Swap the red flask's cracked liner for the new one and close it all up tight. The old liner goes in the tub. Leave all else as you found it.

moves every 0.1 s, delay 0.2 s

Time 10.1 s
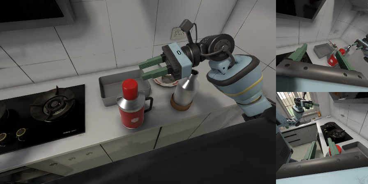C549 R503565323406531487486500599039e608592294 L401543305540533586592490461096e361572201 E484549

R516541514499507489500 L516518534494502505500e505510550
R519549517499509487500 L522520538493502506500e510511557
R521553518499509486500 L528520535492503506500
R522552517500509486500 L532519529493503506500
R522551516500509486500 L535519521494502506500
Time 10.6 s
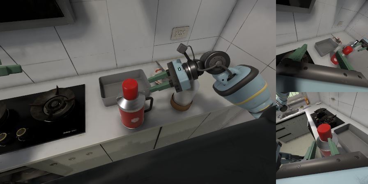C549 R512589330414551499500502600039e616590287 L411554324540547579591494458096e364575227 E484549

R521549516500509486500 L538518514495501505500
R517539512500508489500 L543516507496501504500
R512526508500505493500 L547515501496502503500
R506513504500503496500 L550514496496502503500e518503528
L551514494496501503500e519501528
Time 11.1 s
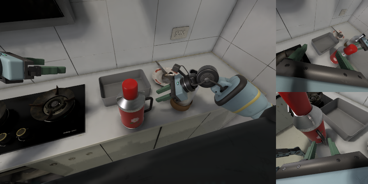C549 R523614338428569511516500599039e620590283 L432564333537558572590497456096e374578247 E484549

L552515493497501502500e523504529
L553515492497501502500
L552514492497501502500
L552513493497502503500
R500500500 L551514493496502503500
